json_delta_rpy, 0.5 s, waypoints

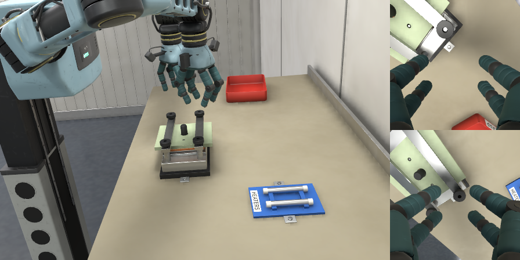R 407 -93 192, 0 0 -100, 82 -57 0, 32, tips 19 -24 131, 19 25 131, -19 25 131, -19 -25 131. L 332 88 162, 0 1 -100, -66 75 1, 58, tips 19 36 131, 19 -39 131, -19 -39 131, -19 39 131. Base. Camera 459 -1001 530, -7 90 -42, 99 4 -9

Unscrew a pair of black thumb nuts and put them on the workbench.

{"right": {"position": {"x": -22.1, "y": -49.5, "z": -42.3}, "rotation": {"roll": -0.3, "pitch": 0.3, "yaw": -42.0}, "grip": 0.33, "thumb": {"thumb_x": 0.0, "thumb_y": -2.7, "thumb_z": 0.7}, "index": {"index_x": 0.0, "index_y": 1.3, "index_z": 0.6}, "middle": {"middle_x": 0.0, "middle_y": 1.3, "middle_z": 0.6}, "ring": {"ring_x": 0.0, "ring_y": -1.4, "ring_z": 0.6}}, "left": {"position": {"x": 0.7, "y": -39.8, "z": -12.6}, "rotation": {"roll": -0.4, "pitch": -0.6, "yaw": -6.8}, "grip": 0.34, "thumb": {"thumb_x": 0.0, "thumb_y": -12.2, "thumb_z": -0.9}, "index": {"index_x": 0.0, "index_y": 15.7, "index_z": -1.4}, "middle": {"middle_x": 0.0, "middle_y": 15.4, "middle_z": -1.4}, "ring": {"ring_x": 0.0, "ring_y": -15.7, "ring_z": -1.4}}, "base": {"forward": -0.1, "left": -0.2, "turn_left": 0.0}}
